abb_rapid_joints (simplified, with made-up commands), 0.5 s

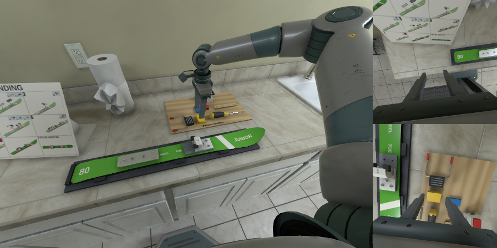R joints 111 35 -118 99 -75 72 -32, 625 -203 75, 0 -1 -100, 100 0 0, 67. L joints 149 74 -123 111 -67 107 36, 440 483 282, 0 0 -100, 1 -100 0, 56. Torso joints 712. Base. Head -14 46. Camera 133 -17 524, 67 -16 -72, -23 -97 0
T_ROB_R: MoveAbsJ [110.8,34.5,-118.1,98.8,-75.2,72.4,-32.1], v10, fine, tool0;
T_ROB_R: g_MoveTo 67.2;
T_ROB_L: MoveAbsJ [148.8,73.7,-122.6,110.7,-67.3,107.5,36.5], v10, fine, tool0;
T_ROB_L: g_MoveTo 55.7;
Set_torso [711.9];
Set_base [0.0,0.0,0.0];
Set_head [-13.6,46.0];

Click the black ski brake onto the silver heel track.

T_ROB_R: MoveAbsJ [108.4,29.8,-117.0,98.0,-76.0,70.7,-28.2], v100, fine, tool0;
T_ROB_L: MoveAbsJ [148.9,73.7,-122.5,110.8,-67.2,107.5,36.6], v10, fine, tool0;
Set_head [-13.5,45.8];
